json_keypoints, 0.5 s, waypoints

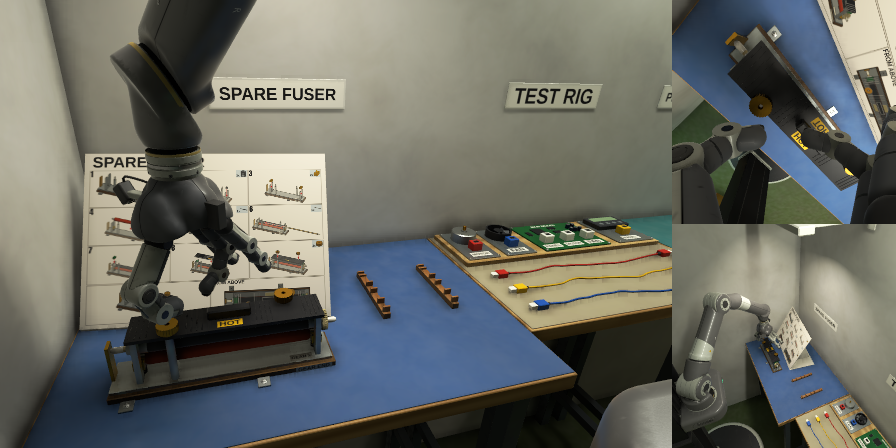R 508 420 131, 0 1 -100, 76 -65 0, 35, tips 0 -30 158, 30 116 165, 0 28 160, -30 119 162. Camera 31 351 440, 89 -23 -39, -24 -97 3
{"arm": {"points": [507.8, 419.2, 251.2, 487.3, 437.7, 131.3, 528.7, 402.0, 131.2], "thumb": [0.0, -30.3, 157.6], "index": [30.3, 115.7, 164.6], "middle": [0.0, 27.7, 159.9], "ring": [-30.3, 118.5, 162.1]}}

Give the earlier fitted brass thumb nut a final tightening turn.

{"arm": {"points": [538.8, 314.4, 241.2, 535.5, 341.9, 121.2, 541.7, 286.8, 121.3], "thumb": [0.0, -31.0, 158.3], "index": [30.3, 124.3, 156.8], "middle": [0.0, 28.1, 160.4], "ring": [-30.3, 124.5, 157.2]}}
